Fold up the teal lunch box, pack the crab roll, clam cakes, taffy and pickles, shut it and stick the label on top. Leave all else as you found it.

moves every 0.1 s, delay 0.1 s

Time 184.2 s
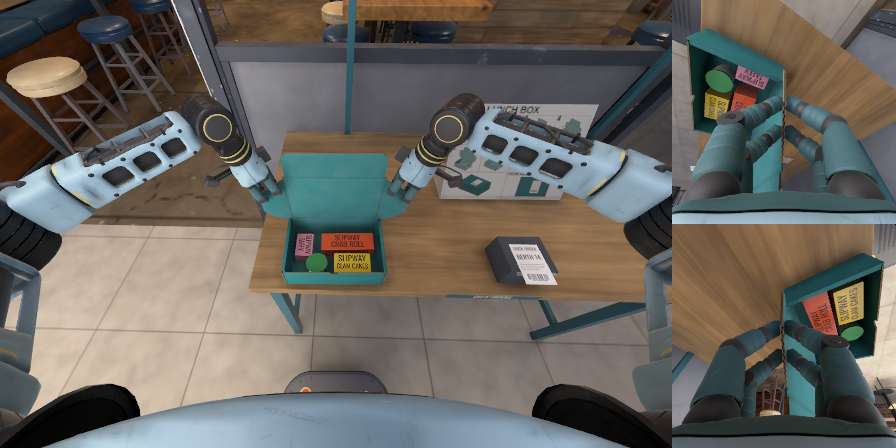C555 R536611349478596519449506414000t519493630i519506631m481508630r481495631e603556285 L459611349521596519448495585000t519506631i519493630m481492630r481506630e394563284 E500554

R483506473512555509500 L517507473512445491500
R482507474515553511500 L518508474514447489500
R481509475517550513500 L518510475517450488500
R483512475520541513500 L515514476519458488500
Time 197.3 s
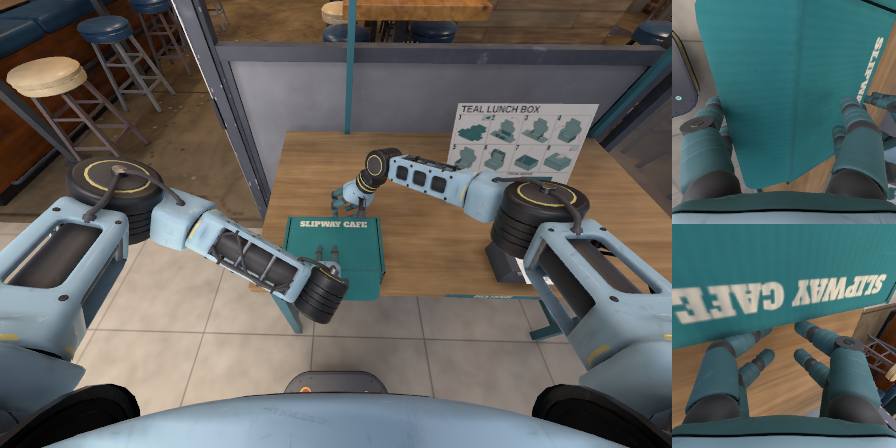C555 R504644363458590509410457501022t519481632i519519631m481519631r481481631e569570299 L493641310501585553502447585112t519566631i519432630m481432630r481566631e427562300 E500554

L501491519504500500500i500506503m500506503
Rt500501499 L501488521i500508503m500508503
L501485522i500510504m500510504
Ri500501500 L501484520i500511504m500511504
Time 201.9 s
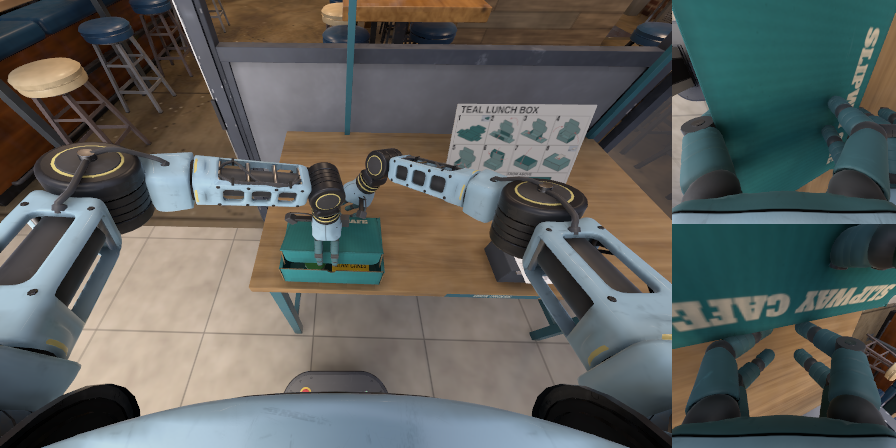C555 R504644364458590509410457500022t518481631i519519631m481519631r481481631e569570300 L494635330501600508504492600090t519554632i519447633m481447633r481553632e425557302 E500554

Lt500491502i500513502m500513502r500484502
Rt501501500 Lt500490502i500514502m500514502r500483502
Ri500500499 Lt500489502i500515502m500515502r500481502
Lt500488502i500515501m500516501r500480502
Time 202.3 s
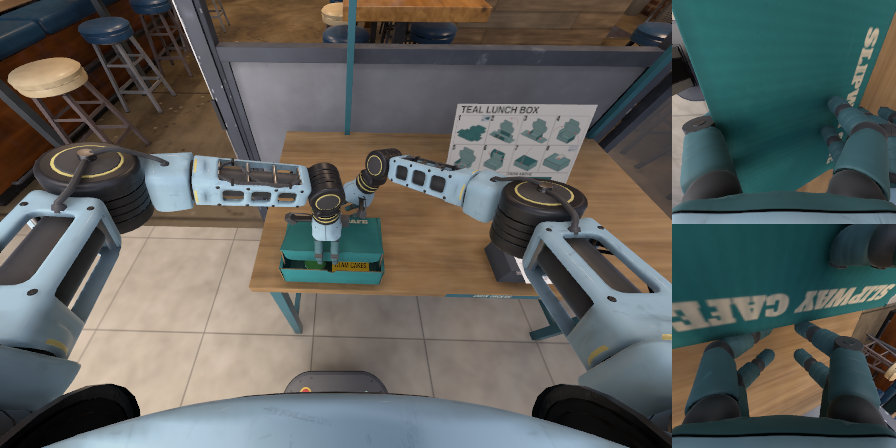C555 R504644364457590509410457500022t519481631i519519632m481519631r481481631e569570300 L494635330501600509504491600086t519553632i519451633m481451633r481553632e425557302 E500554

Rt500501500i500501499 Lt500487502i500516501m500517501r500478502
Lt500486502i500517501m500518501r500476502
Lt500485501i500518500m500518500r500475501
Lt500484501i500518500m500519500r500473501
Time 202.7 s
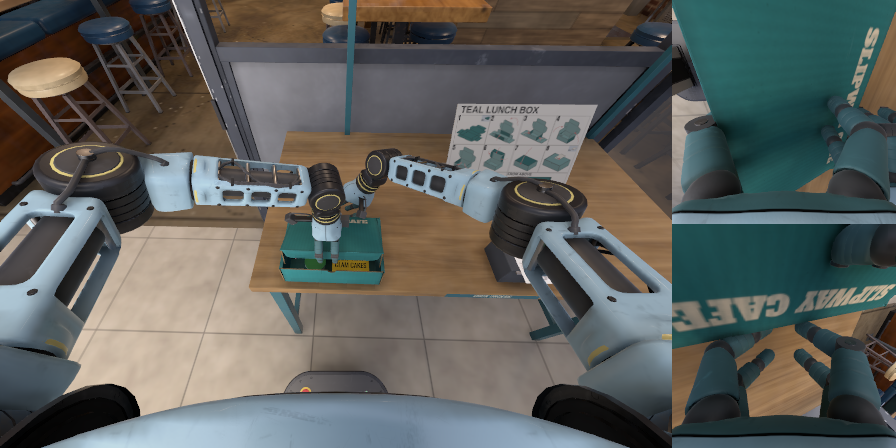C555 R504644364457590509410457500022t519481631i519519631m481519631r481481631e569570300 L494635330501600509504491600083t519553632i519455633m481455633r481553632e425557302 E500554

Rt501501500 Lt500483501i500519500m500519500r500471501
Lt500482501i500519500m500519500r500470500
Rt501501501 Lt500484502i500516501m500516501r500472501
Ri500500501 L499509501t500489502i500507501m500507501r500480502
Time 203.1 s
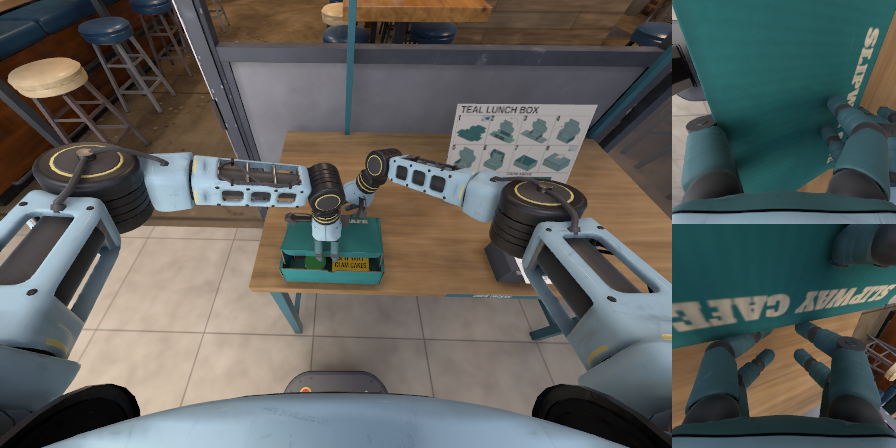C555 R504644364458590509410457500022t519481631i519519631m481519631r481481631e569570300 L494635330501600509504491600078t519553631i519459633m481459633r481553632e425557302 E500554

Rt500501500 Lt500491501i500502501m500503501r500484502
L499506497496500501500t500496502i500497502m500497502r500491503
L499504493500500500500t500505501i500486500m500487500r500503501
L499504491t500511500i500481498m500481498r500511500
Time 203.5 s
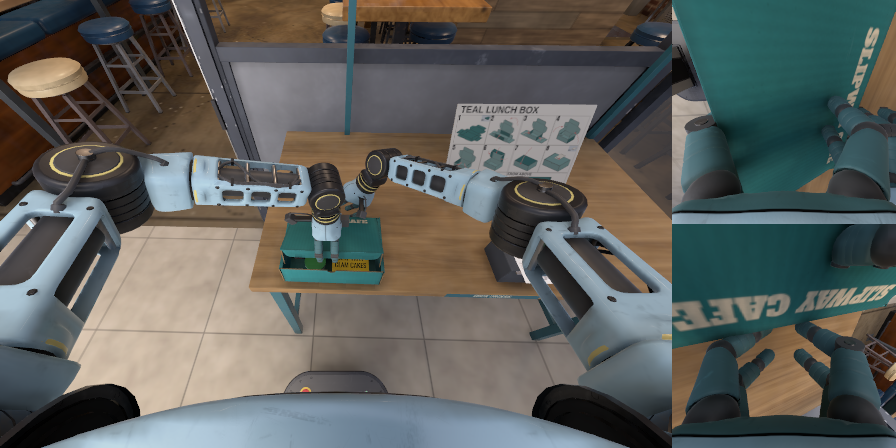C555 R504644364457590509410457500022t519481632i519519631m481519631r481481631e569570300 L494635330501600509504491600084t519554632i519454633m481454633r481554632e425557302 E500554

L499503492497500500500t500511499i500483497m500483497r500512499
L499502493495500501500t499509498i500487497m500487497r500511498
L499501494t499505498i500494498m500493498r500507498
L499502493495500500500i500499500m500499500
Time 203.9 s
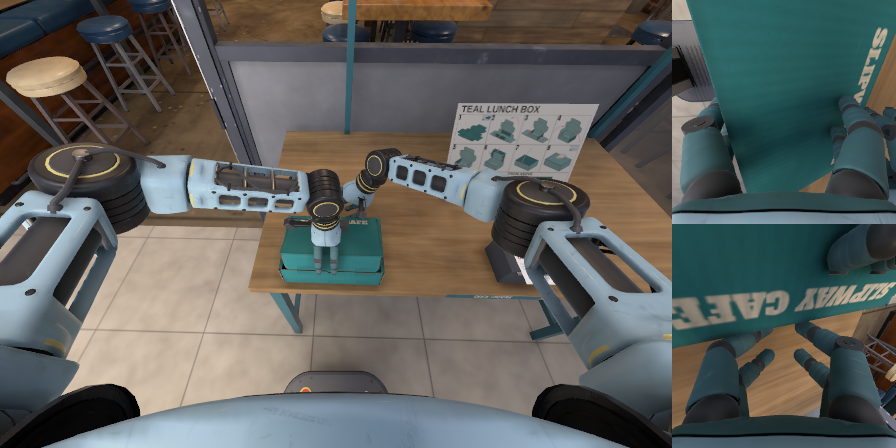C555 R504644363458590509410457501022t519481631i519519632m481519631r481481631e569569299 L494636327500600509504491600112t519566631i519434631m481435631r481566631e424557300 E500554

L499503493493500500500t500501500
L499504494492500500500r500499501
Rt500500499 L500505495491500500500t500497502i500501500r500497501
L500506497492500500500t500495502m500501500r500495502
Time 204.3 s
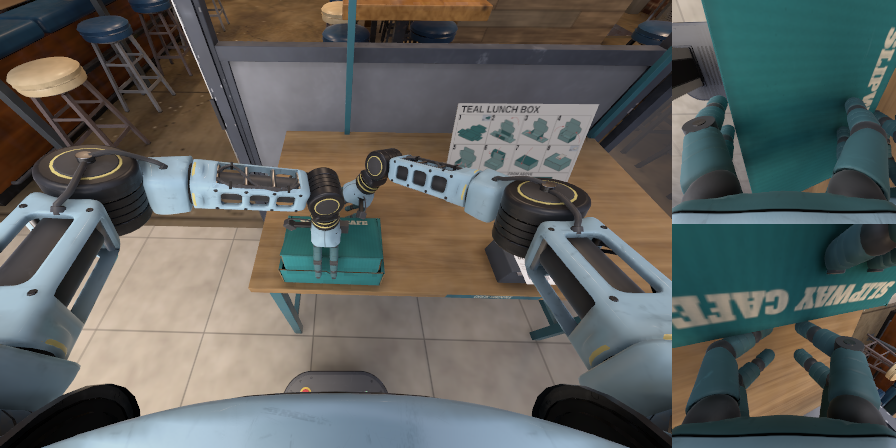C555 R504644363458590509410457501022t519481631i519519632m481519631r481481631e569569299 L494637325500600503504497600112t518571629i519433631m481433631r481572629e424558300 E500554

L500506498492500500500t500494502r500494502
L499505498492500501500t500494502r500494502
L499505498493500501500t500494502r500493502
L500505497493500500500t500494503r500493503
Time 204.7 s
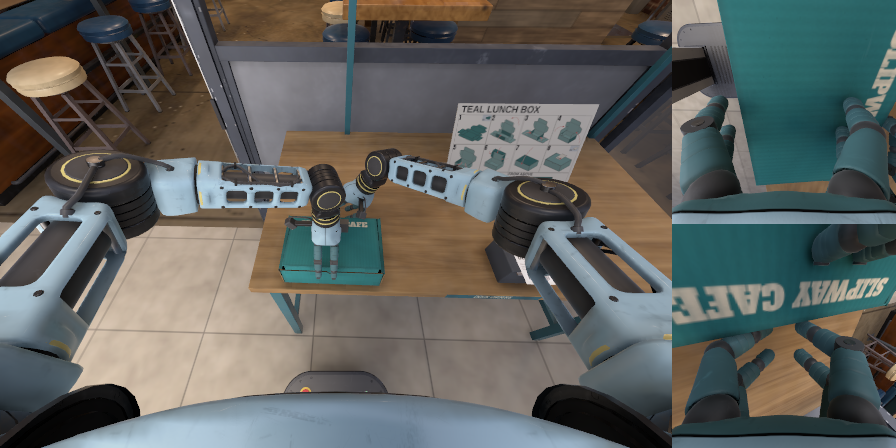C555 R504644363458590509410457501022t519481630i519519632m481519631r481481631e570569299 L494638325500600494504506600112t518569630i519434631m481434631r481570629e426560300 E500554

Rt500500501 L500504497494500500500t500494503r500493503
Lt500494503r500493503
Rt500499501 L499503497r500493503
Lt500493502r500493503
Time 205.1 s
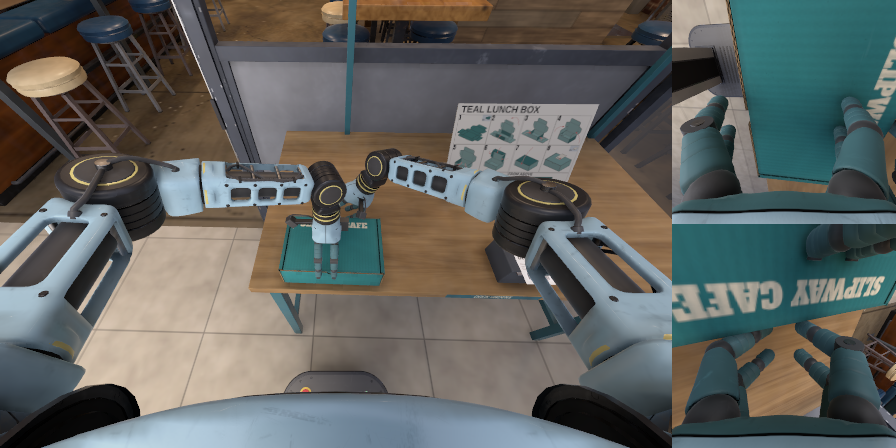C555 R504644363458590509410457501022t519481631i519519632m481519631r481481631e570569299 L494639325500599489504511599112t518568631i519434631m481434631r481568630e427561300 E500554

Lr500492503
hold
Lt501493502
R500490500t500496500i500504500m500504501r500496500 L499497497t500486501i500512500m500512500r500485501e503497501
R501472503t500495499m500504500 L499486497r500487500
R506462501506496498500 L500477497t500489500i500512500m500511500r500489500
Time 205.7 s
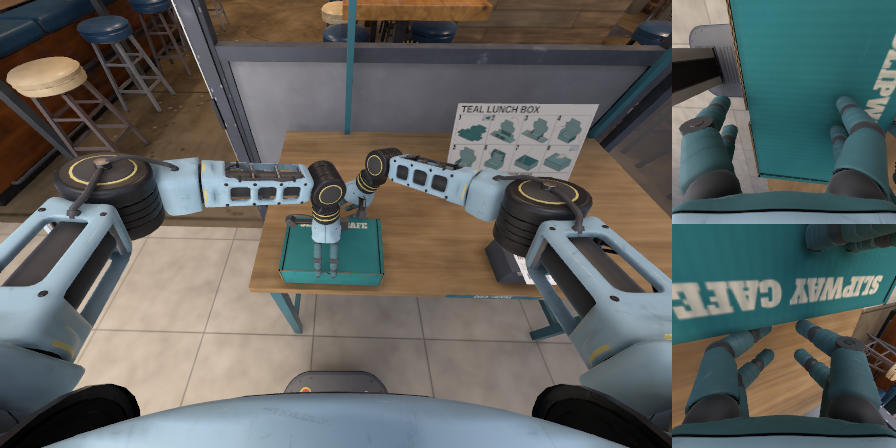C555 R504643363458590509410457501026t519479632i519521632m481521631r481479631e570569299 L493638325500599489504511599103t519559632i519439631m481439632r481560632e427560300 E500554

R515464494516489496500t500499500 L500473498t500491499i500511499m500510499r500491499
R525473486525482495500 L500478498t500490500i500511500m500511500r500489500
R531481480531477494500 Lt500489500i500512500m500511500r500489500
R533486477534475494500 Lt500489500i500512500m500512500r500489500
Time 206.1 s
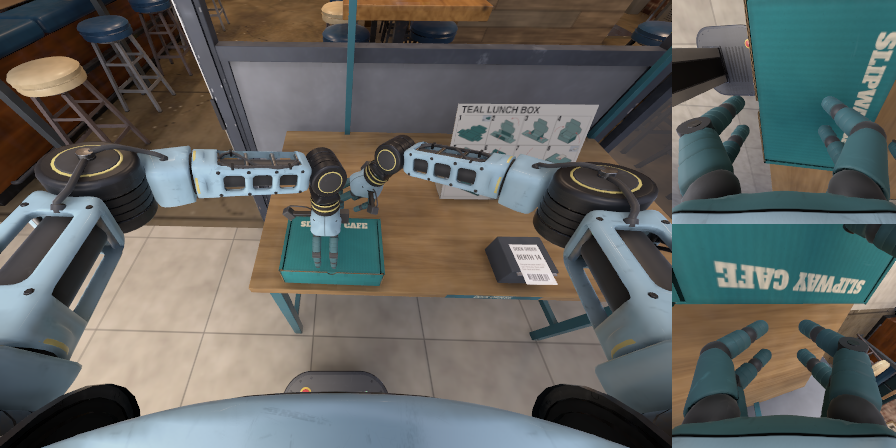C555 R510632362460589522409464481031t519476631i519523632m481523631r481477631e581562298 L494630324500599488504512599077t519546631i519453631m481453631r481548631e426557301 E500554

R533488476535474493500e551487472 Lt500489500i500512500m500511500r500489500
R532490476535474493500 Lt500489500i500512500m500511500r500489500
R532493476534474493500 Lt500488500i500512500m500512500r500489500
R532497477534475489500 Lt500488500i500512500m500512500r500488500
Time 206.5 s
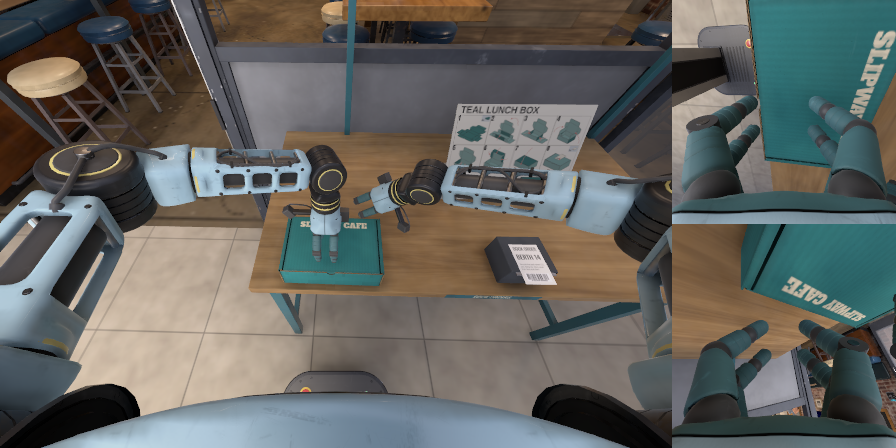C555 R522628355457578545418488444031t519476631i519523632m481523631r481477631e599557288 L494630324500599487504513599049t519532632i519467631m481465631r481535631e426556301 E500554

R532500478534479484500 Lt500487500i500512500m500512500r500488500
R531503479534483479500 Lt500488500i500512500m500513500r500487500
R531504480535486477500 Lt500494500i500511500m500512500r500487500
R531505481536488476500 Lt500496500i500506500m500506500r500494500
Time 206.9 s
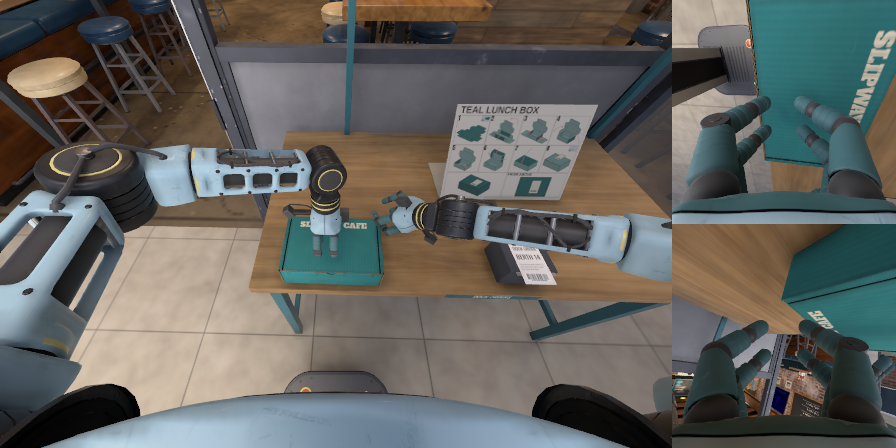C555 R533628348458565563436528428031t519476631i519523632m481523631r481477631e612561275 L493630324499599487504513599020t519517632i519480631m481479632r481521632e426556301 E500554

R532507481536488476500 Lt500498499i500501499m500502499r500498499
R532509481536488476500 Lt500487495i500517493m500517493r500483493
R532510481536487476500 Lt500499500i500502500m500502500r500497500
R530510482534488477500 Lt500502501r500500501
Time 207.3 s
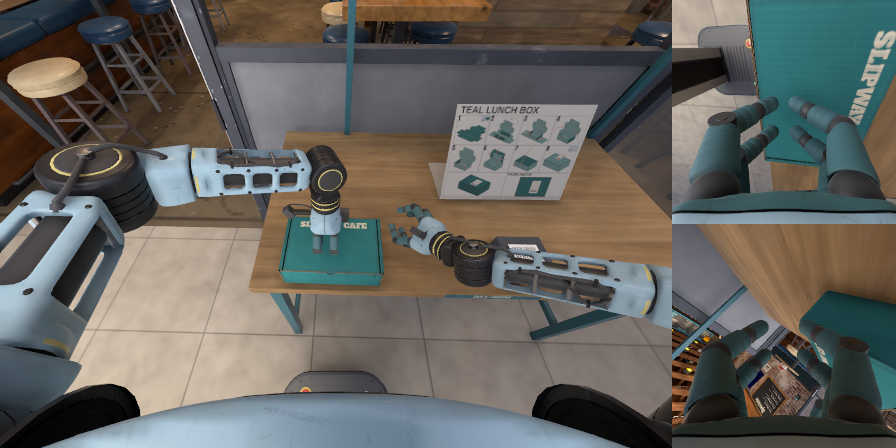C555 R544631342463546581461571442031t519476631i519523632m481523631r481477631e619567262 L493630325499599487504513599002t519509629i519490629m481490629r481510629e426556301 E500554

R527509483531489479500
R520507487523491484500 Lm500497501
R511504492514495491500
hold
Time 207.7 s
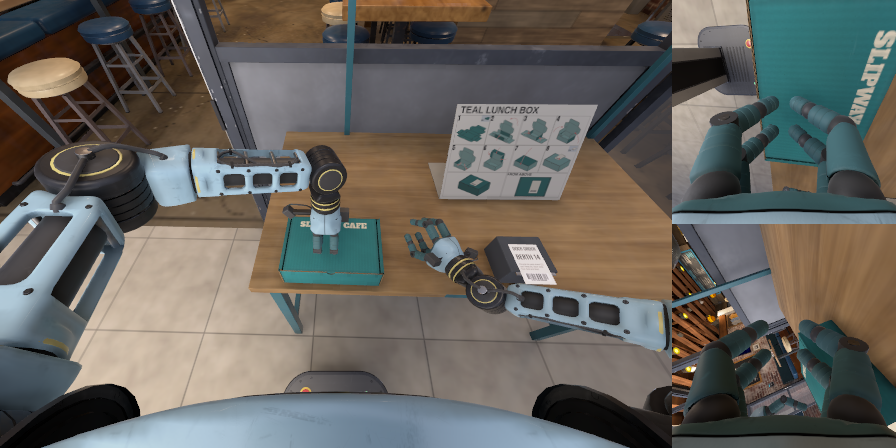C555 R553633337461527588486593466031t519476631i519523632m481523631r481477631e621570253 L493630325499599487504513599011t519514631i519487631m481486631r481513631e426557301 E500554

hold
hold
hold
B500500499
B498500491
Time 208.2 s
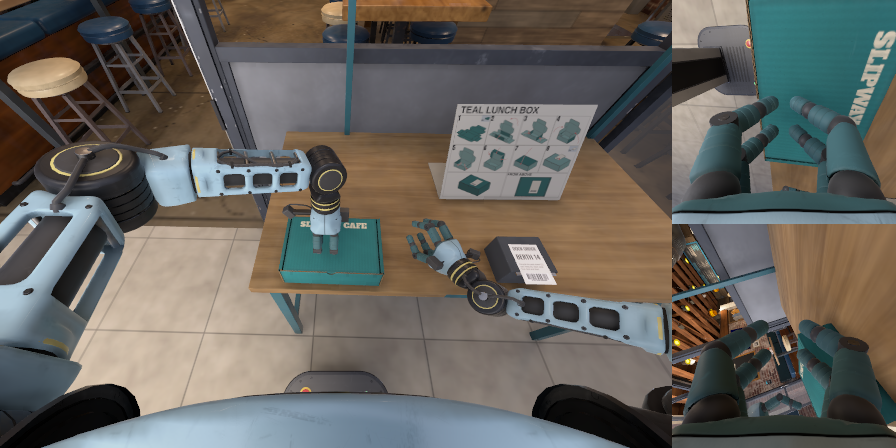C555 R554634337461524589488594469031t519476631i519523632m481523631r481477631e621570253 L493630325499599487504513599011t519514631i519487631m481486631r481514631e426557301 E500554

B494501477
B490502461
B487503447
B484504438
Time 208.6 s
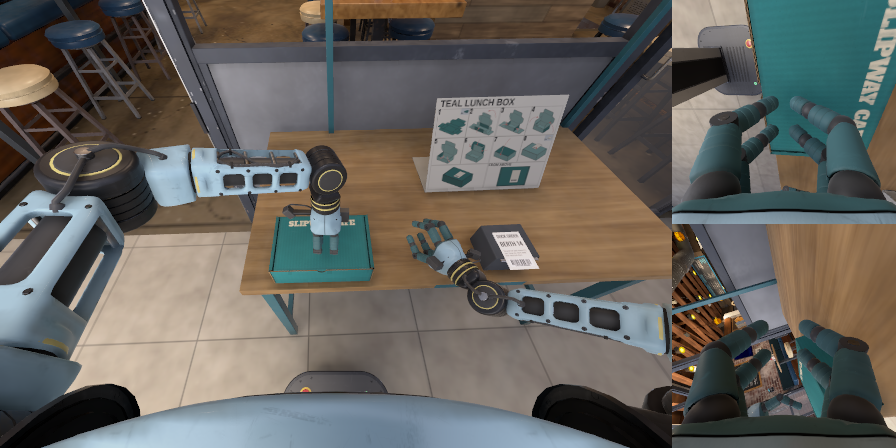C556 R554634337461525589488594469031t519476631i519523632m481523631r481477631e621570255 L494630324500599487504513599011t519514631i519487631m481486631r481514631e424556299 E500554

B483504433
B483503433
B485503437
B487503445
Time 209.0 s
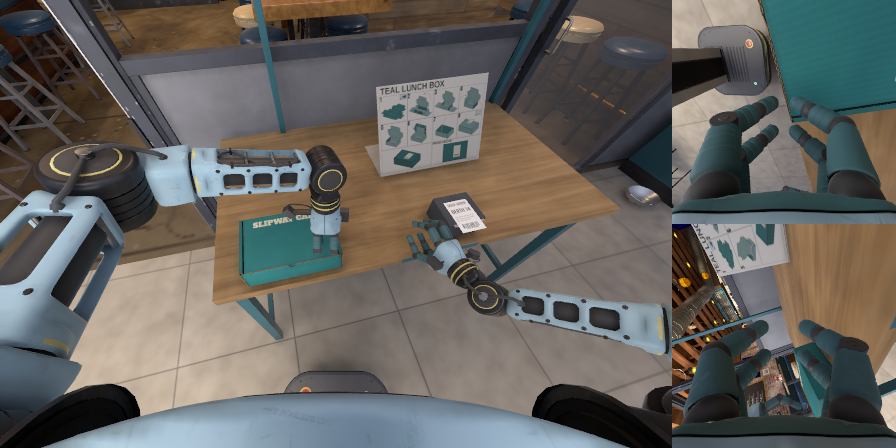C555 R554634337461524589488594469031t519476631i519523632m481523631r481477631e620570257 L493630325499599488504512599011t519514631i519487631m481486631r481514631e424556300 E500554

B490503457
B493501473
B497500489
hold
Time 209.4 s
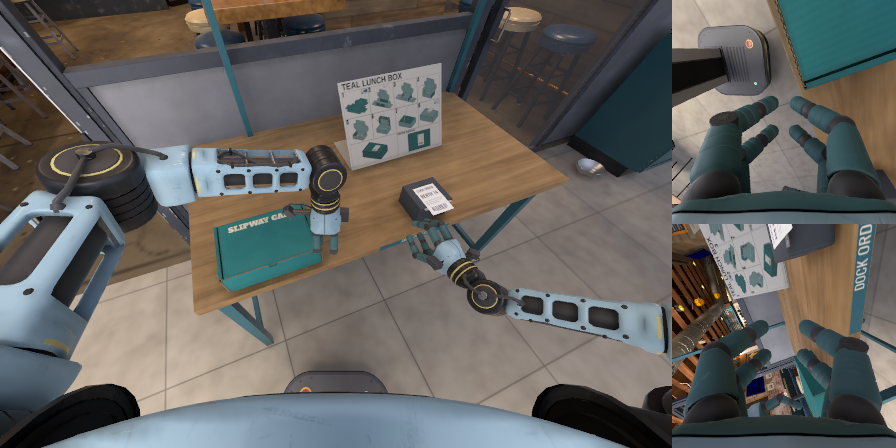C555 R554634337461524589488594469031t519476631i519523632m481523631r481477631e621570254 L493630325499599488504512599011t519514631i519487631m481486631r481514631e425557302 E500554

hold
hold
hold
hold
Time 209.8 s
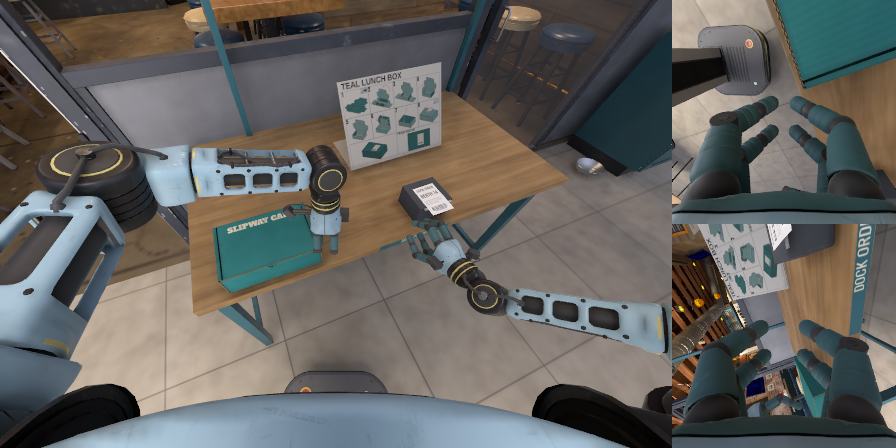C555 R554634337461525589488594469031t519476631i519523632m481523631r481477631e621570253 L493630325499599487504513599011t519514631i519487631m481486631r481514631e426557301 E500554

R515503501503500497500
R531508505506499494500
R548513511509499492500
R557516516511499490500
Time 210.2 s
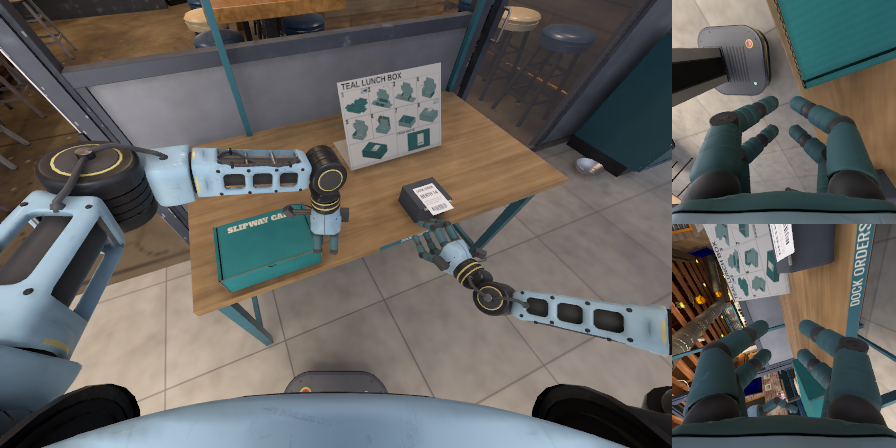C555 R561635338461522590492596473031t519476631i519523632m481523631r481477631e621570252 L493630325499599487504513599011t519514631i519487631m481486631r481514631e426557301 E500554

R557517521510499491500
R551516525509499492500
R540513524506499494500
R529509520504500495500
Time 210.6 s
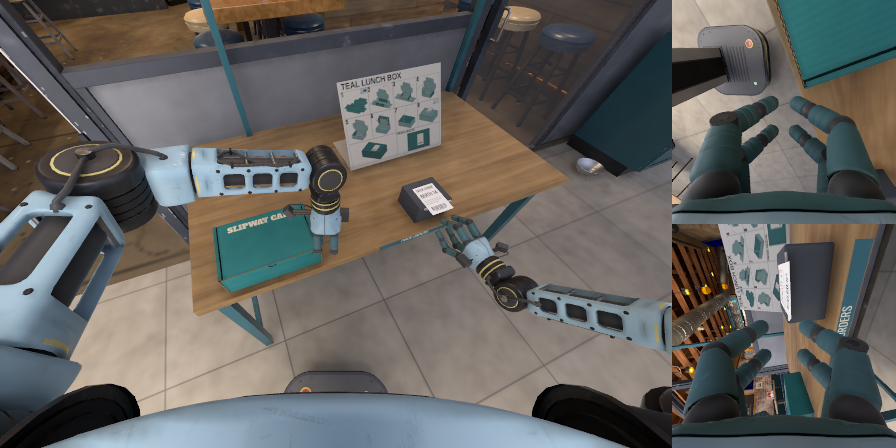C555 R579641346462515591502599484031t519476631i519523632m481523631r481477631e620571253 L493630325499599488504512599011t519514631i519487631m481486631r481514631e426557301 E500554

R517505512
R507501505501501498500
R502499501
hold
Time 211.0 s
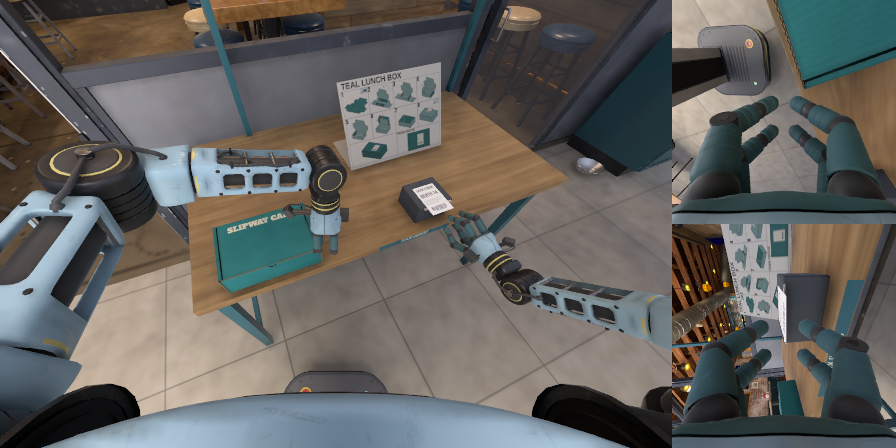C555 R585643350462514592505599487031t519476631i519523632m481523631r481477631e619574256 L493630325499599487504513599011t519514631i519487631m481486631r481514631e426556301 E500554

hold
R496501508500501500500t500506500i500494500m500496501r500506500
R492502517m500496501
R489503525t500506500i500494500m500495500
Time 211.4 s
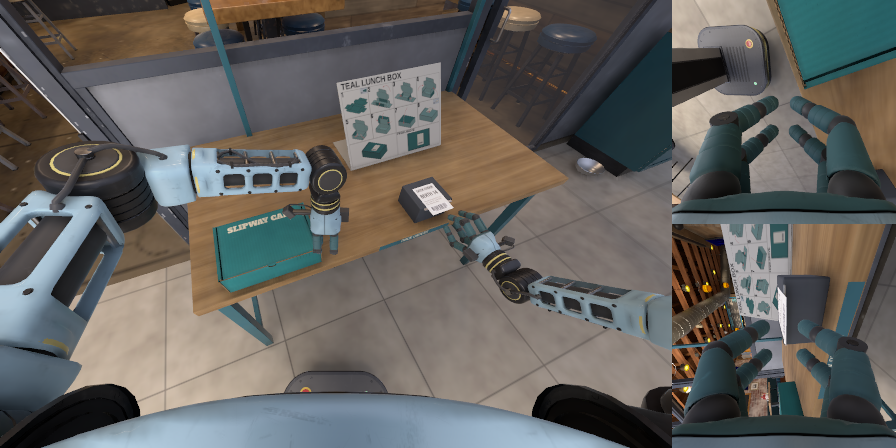C555 R585643352463514592505599487025t519479631i519521632m481522631r481479631e618574256 L493630325499599488504513599011t519514631i519487631m481486631r481514631e426557301 E500554

R488503527500501500500t500506500i500494500m500494500r500506500
R489502524t500506500i500494500m500494500r500506500e487509520
R491501519t500506500i500494500m500494500r500506500
R494500511t500506500i500494500m500494500r500506500
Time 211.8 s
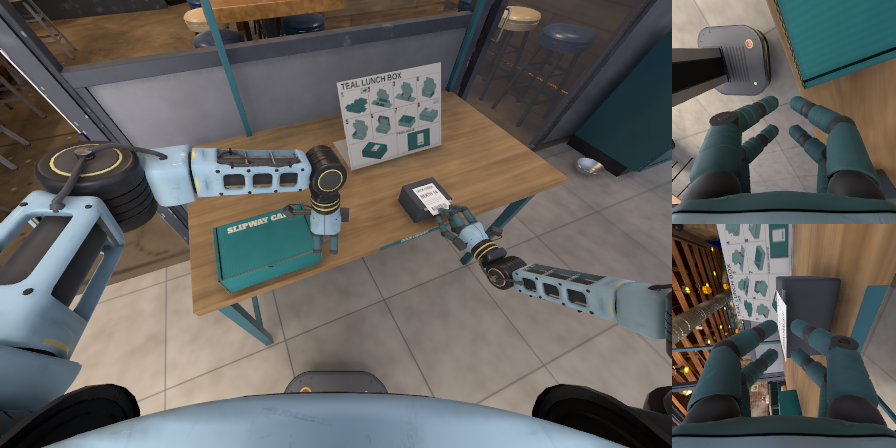C555 R582644361463514592505599487011t519487631i519514632m481515632r481486631e614578262 L493630325499599487504513599011t519514631i519487631m481486631r481514631e426556301 E500554

R497500505t500506500i500494500m500494500r500506500
Rt500506500i500494500m500494500r500506500
Rt500505500i500494500m500494500r500506500
Rt500502499i500496499m500497499r500503499
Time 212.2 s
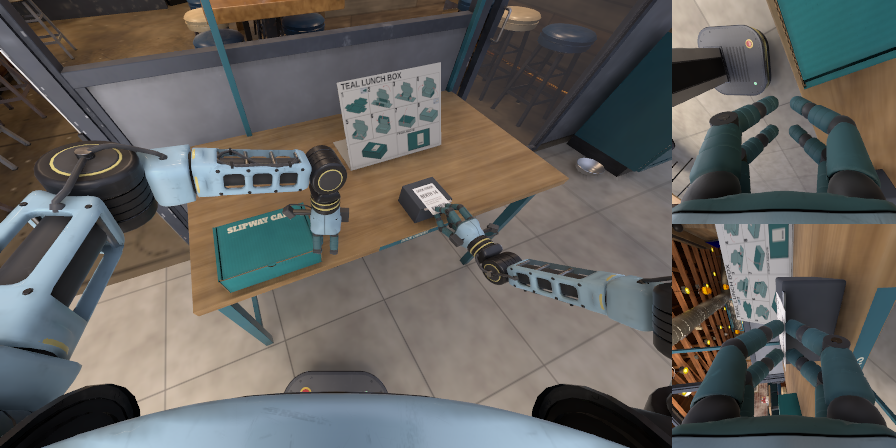C555 R581645363464514592505599487000t519493632i519508632m481509632r481493631e613578264 L493630325499599488504513599011t519514631i519487631m481486631r481514631e426556301 E500554

Rt500506497i500490495m500492496r500508496
Rt500509494i500485491m500486492r500513492
Rt500511494i500483491m500485492r500515492
Rt500510495i500484492m500486493
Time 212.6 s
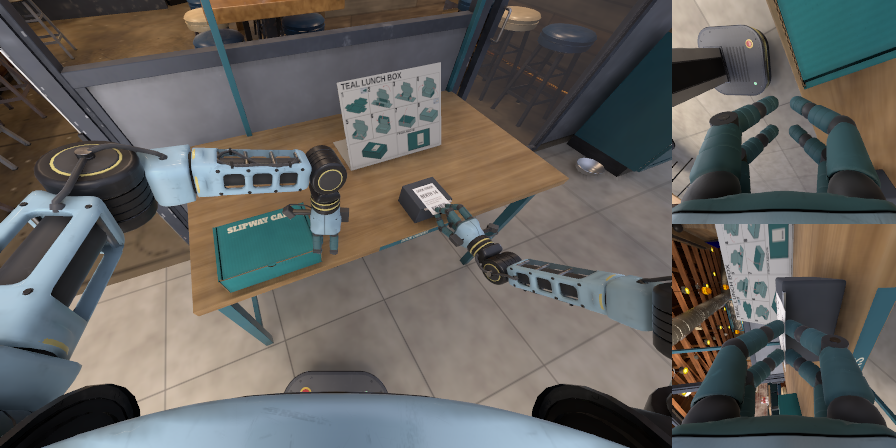C555 R581645363464514592505599487000t519494631i519506631m481506630r481494631e613578264 L493630325499599487504513599011t519514631i519487631m481486631r481514631e426556301 E500554

Ri500485492m500487493
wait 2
R500494497 L493498516501497500500
R500488496 L487496533502494501500
R501483494 L477493551504490501500
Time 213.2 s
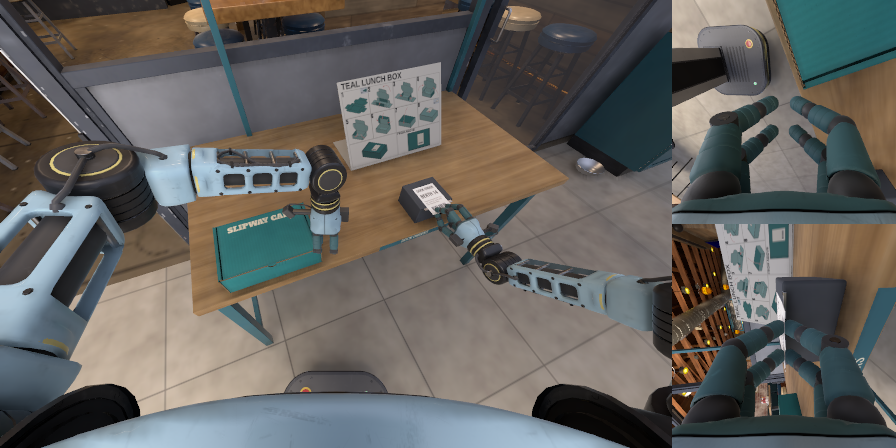C555 R581644363464514592505599487000t519495630i519506631m481506630r481495630e613578264 L493630326499599488503512599011t519514631i519487631m481486631r481514631e426556301 E500554

R502479493 L469491559505488501500
R501470492 L456490559506487501500e495496499
R497461490 L444490553506486501500e486493497
R480456486499500499500 L433490540507486501500e471493493
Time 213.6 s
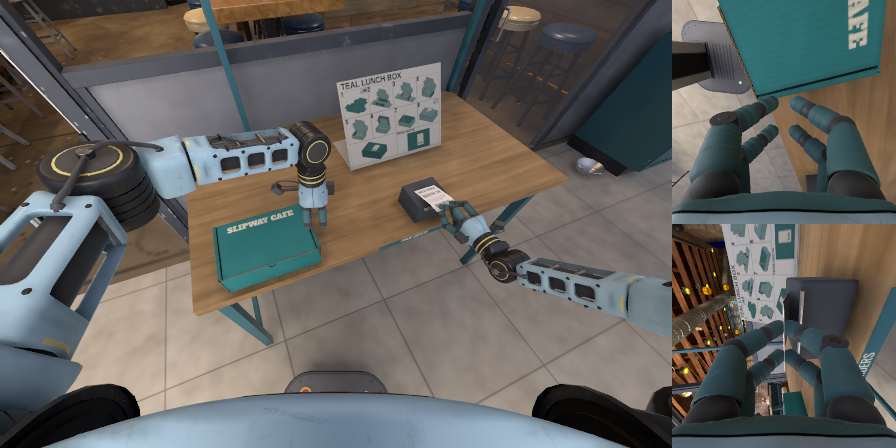C555 R581638361464514592505599487000t519495630i519506631m481506630r481495630e617574261 L484628345500600492490508599011t519514631i519487631m481486631r481514631e426556301 E500554

R460456483498500499500 L427489527507486501500e462491489
R442462481497500498500 L426489511506487501500
R432469481496500498500 L430491499505488500500
R427477481495499498500 L443494493504490500500
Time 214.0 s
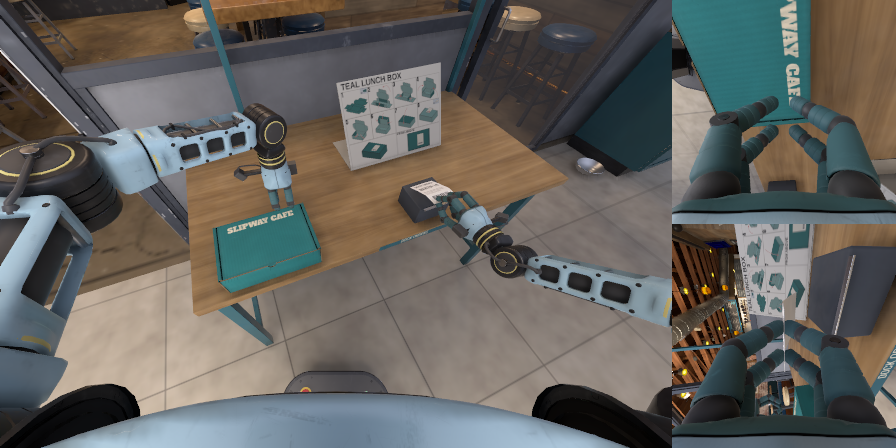C555 R571624357465517592506599484000t519495630i519506631m481506630r481495630e621567254 L460625356500600499474501597011t519514631i519487631m481486631r481514631e414554297 E500554

R425482481494499498500 L458496493503493500500
R425487481494499498500e486510530 L475497495
R425492481494500498500e479514538 L489498497500498501500e495498497
R425496481495500497500e472517543 L497499499500499501500
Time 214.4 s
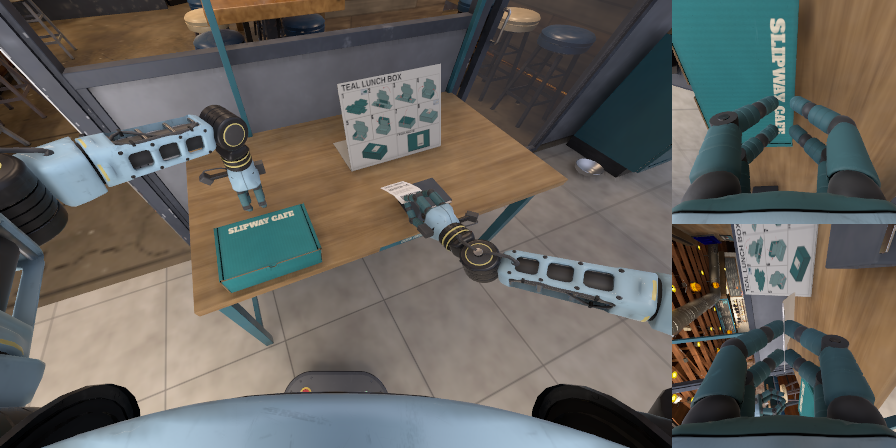C555 R546618351465523591508597478000t519495630i519506631m481506630r481495630e619569260 L445624354500600503465497594011t519514631i519487631m481486631r481514631e402553291 E500554

R424498480494500497500e464520545
R424499480494499497500e456520546
R423500480494499498500
R424501480495500498500
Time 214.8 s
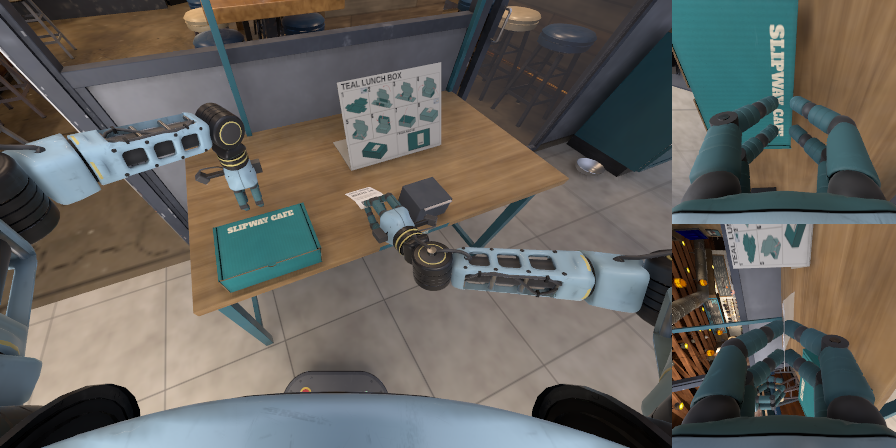C555 R520616344466530589511595472000t519495630i519506631m481506630r481495630e608575275 L444623354499600503464497593011t519514631i519487631m481486631r481514631e401552291 E500554

R424502480495500498500
R425504480495500498500
R424506480494500498500
R425509480494500498500
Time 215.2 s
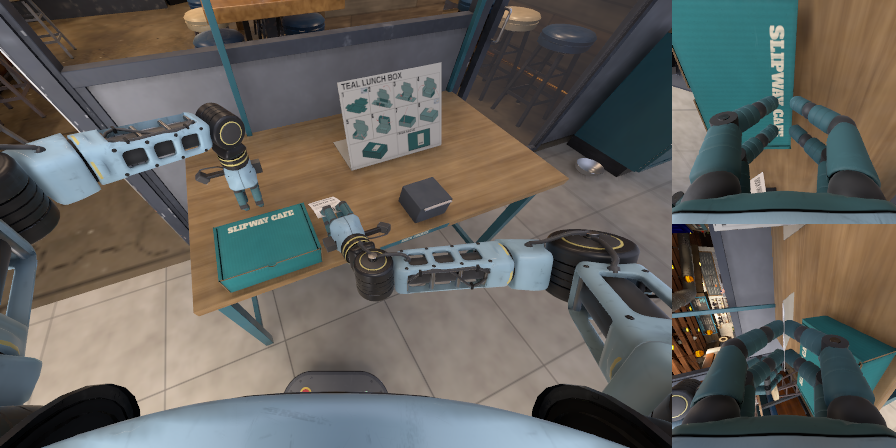C555 R494617338467537587513593466000t519495630i519506631m481506630r481495630e587583287 L444623354499600503464497593011t519514631i519487631m481486631r481514631e402552291 E500554

R426510480494500498500
R431511482495500498500
R438511483495500499500
R452509486
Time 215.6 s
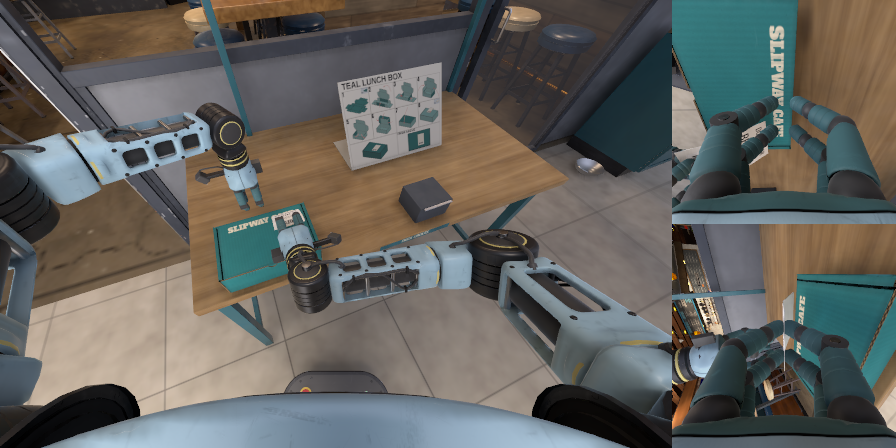C555 R468621332468543584516590460000t519495630i519506631m481506630r481495630e561589291 L444623354499600503464497593011t519514631i519487631m481486631r481514631e402552291 E500554

R466507490497499500500
R481505494
R492502497
hold
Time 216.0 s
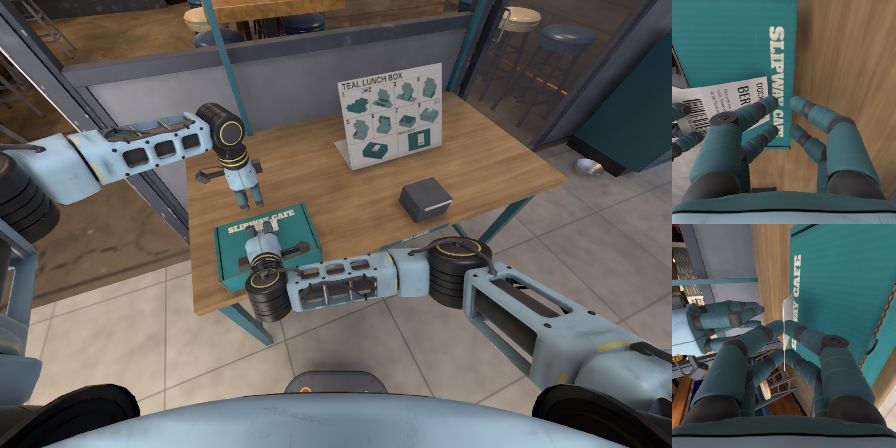C555 R455624328469547583517588456000t519495630i519506631m481506630r481495630e548591289 L444623354499600503464497593011t519514631i519487631m481486631r481514631e402552291 E500554

hold
hold
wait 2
R503500500 L502499498
hold
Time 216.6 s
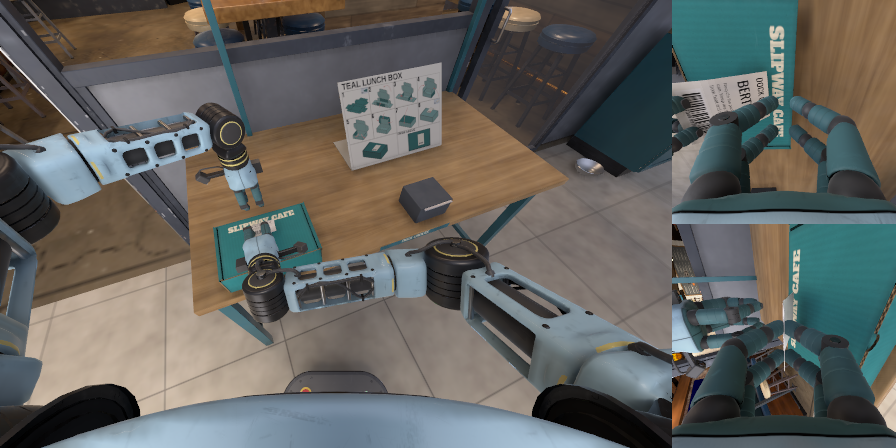C555 R454625328468547582517588456000t519495630i519506631m481506630r481495630e547591288 L444623354499600503464497593011t519514631i519487631m481486631r481514631e402552291 E500554

Rm500488494r500514492
hold
R501499499
hold
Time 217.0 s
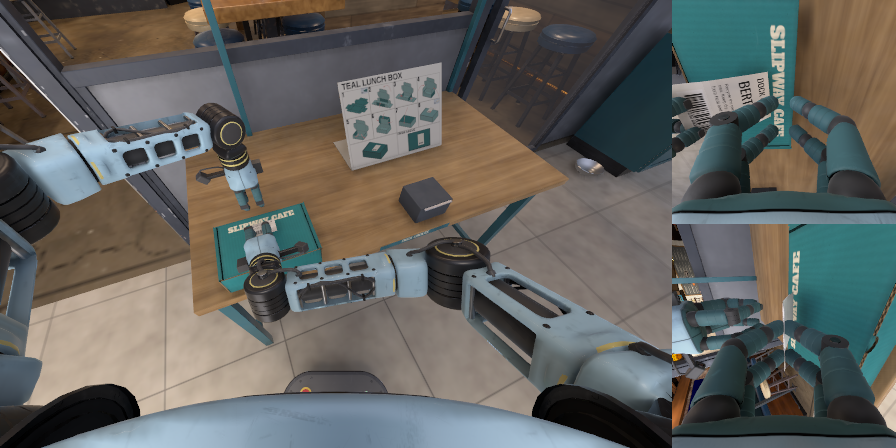C555 R454625328468547582517588456000t519495630i519506631m481506630r481495630e547591289 L444623354499600503464497593011t519514631i519487631m481486631r481514631e402552291 E500554

hold
R502505499496500498500
R502512499493500497500 L502501497
R503518497489500496500 L505511489
R503520496488500496500 L509523481
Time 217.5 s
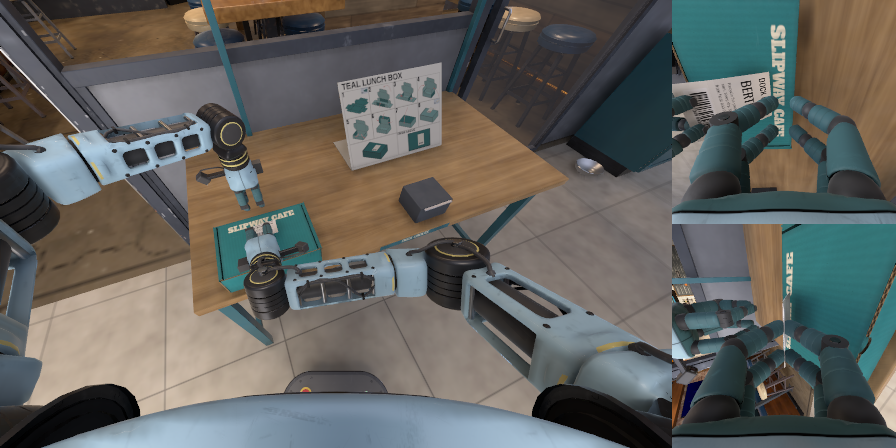C555 R455627328469552580519586452000t519495630i519506631m481506630r481495630e547591288 L444623354499600503464497593011t519514631i519487631m481486631r481514631e402552291 E500554

R503519495488500495500 L510534476
R503518494489500496500 L510538477
R502514495491500496500 L508534483
R502511496492500497500 L505526489
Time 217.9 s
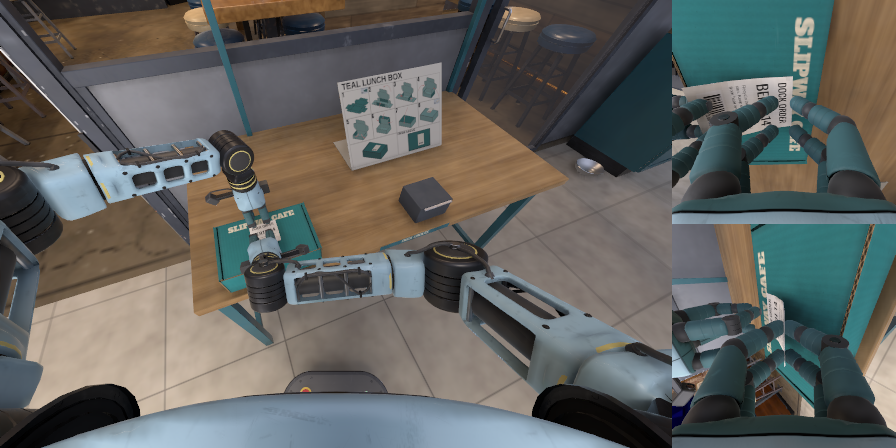C555 R455634327472564572523577441000t519495630i519506631m481506630r481495630e547592288 L447634347499600503464497593011t519514631i519487631m481486631r481514631e401555290 E500554

L503517494
R502503498 L501511497
hold
hold
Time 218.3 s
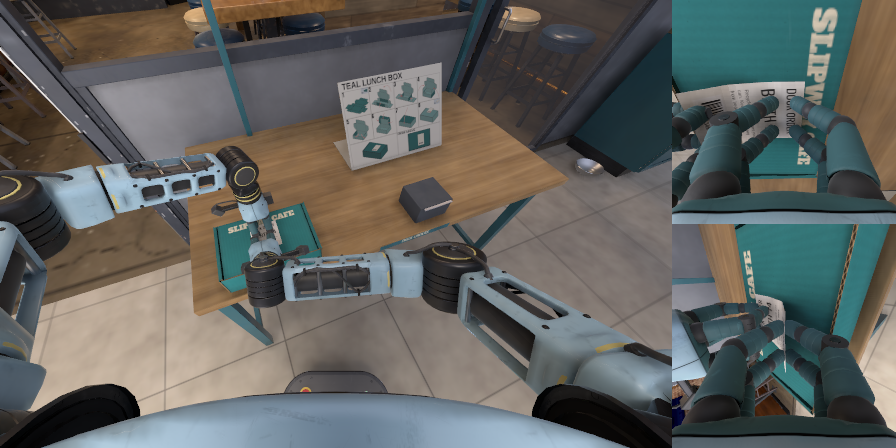C555 R455637326474568568525573436000t519495630i519506631m481506630r481495630e546592287 L448640345499600503464497593011t519514631i519487631m481487631r481514631e401559290 E500554

hold
Rt500507497i500488494m500491496r500510495 Li500498501m500499501
R501499499t500502499i500496498m500497499r500503499 L501503499
Rt500499500i500501500m500501500r500499500 Lt500501500
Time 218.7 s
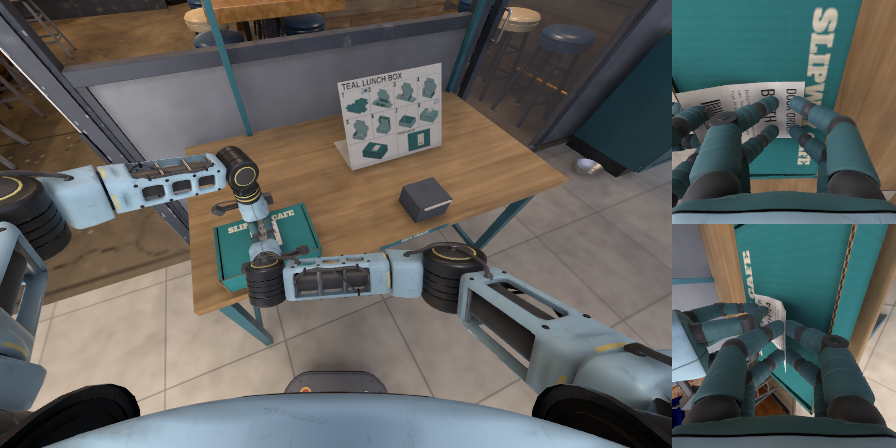C555 R455637326474568568525573436000t519494631i519506631m481507630r481495630e546592288 L448640345499600503464497593011t519514631i519487631m481487631r481514631e401559290 E500554

Rt500497500i500503500m500503500r500497500 L501503499m500499501r500501500
Rt500495500i500505500m500505500r500495500 Lm500498501
Rt500490500i500511500m500510500r500489500
Ri500512499m500508500r500491500 Li500497501
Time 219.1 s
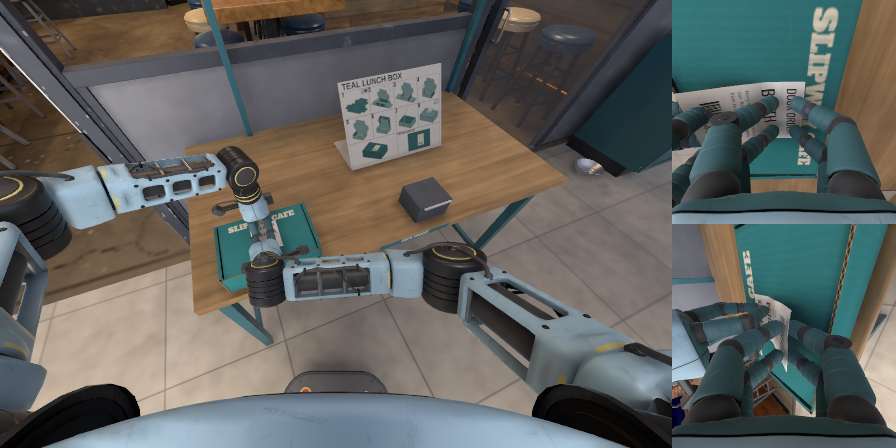C555 R455637326474568568525573436004t519490631i519510631m481511631r481491630e546592288 L448640345499600503464497593011t519514631i519487631m481487631r481514631e401559290 E500554

Ri500510499m500505500
Ri500507499
Li500497501m500498501
hold
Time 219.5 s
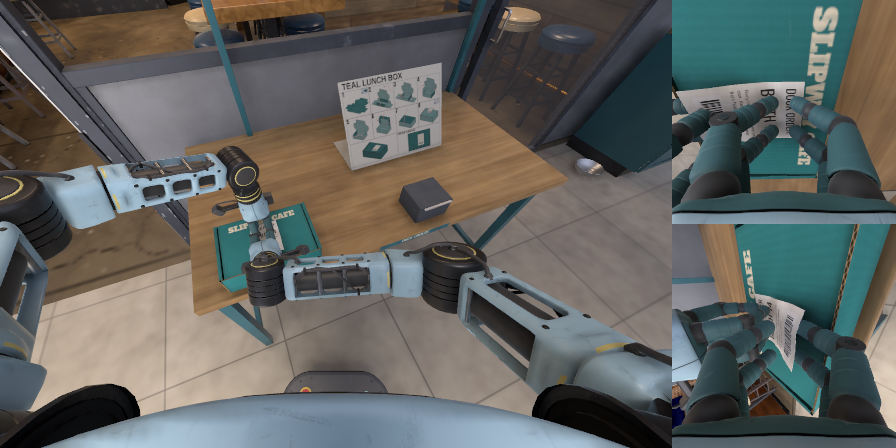C555 R455637327474568568525573437021t519483631i519520631m481517631r481483630e546592288 L448640345499600503464497593011t519514631i519487631m481486631r481514631e401559290 E500554

Ri500502500r500500501 Lr500501501
Ri500501500
Ri500499500
hold
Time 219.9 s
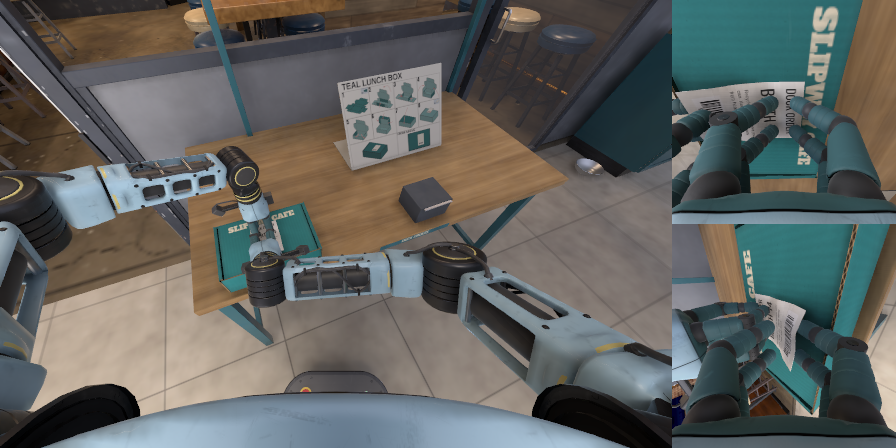C555 R455637326474568568525573437022t519483631i519521631m481517631r481483631e546592288 L448640345499600503464497593011t519514631i519486631m481486631r481514631e401559290 E500554

R502500498i500498500 Lt500502501i500497501
R502500497
R503500495 Li500496501r500502501
R503500494i500499500 Lm500498501
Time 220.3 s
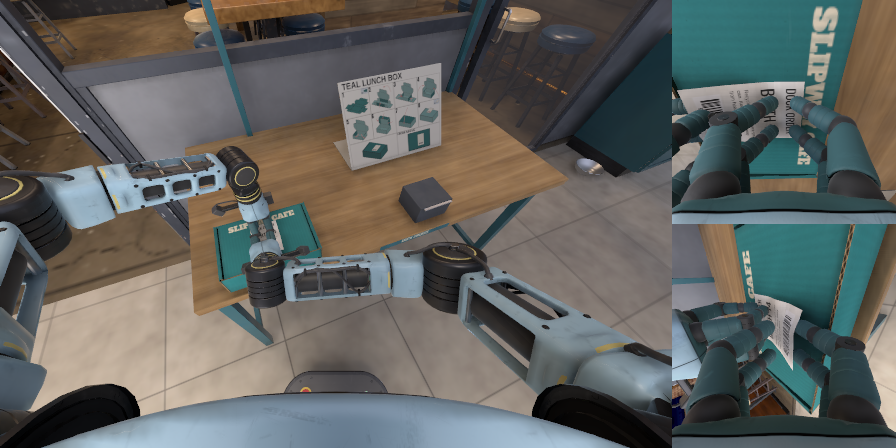C555 R456637326474568568525573437019t519483631i519518631m481517631r481483631e546592288 L448640345499600503464497593011t519514631i519486631m481486631r481514631e401559290 E500554

R504500491
R504499489
R505501488
R505501487 Lm500497501
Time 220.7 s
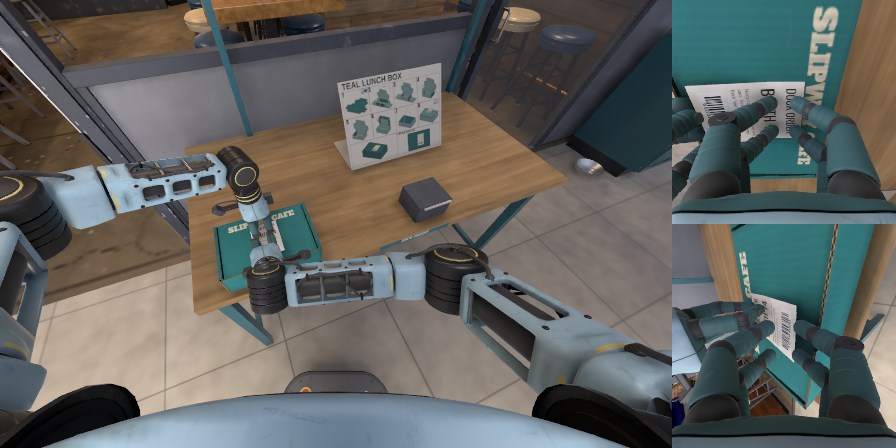C555 R457637323474568568525573437019t519483631i519518631m481517631r481483631e547593288 L448640345499600503464497593012t519514631i519485631m481486631r481514631e401559290 E500554

R505501490
R503500495 Li500498501
hold
hold
